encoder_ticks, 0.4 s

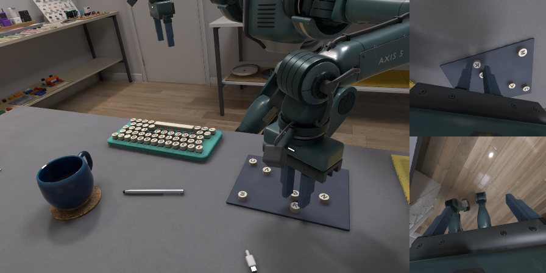R joints 108 46 -88 116 -72 98 -109, 382 -166 186, 0 0 -100, 0 -100 0, 110. L joints 104 85 -111 91 91 -84 18, 394 526 40, 0 0 -100, 21 -98 0, 23. Torso joints 251. Base. Camera 647 794 385, -30 -80 -52, -91 41 -10
3272,2577,1052,3365,1225,3165,807,110,3236,3019,790,3087,3085,1096,2254,23,251,0,0,2048

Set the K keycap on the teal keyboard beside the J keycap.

3272,2576,1052,3365,1225,3165,807,110,3232,3019,789,3083,3085,1102,2257,23,251,0,0,2048
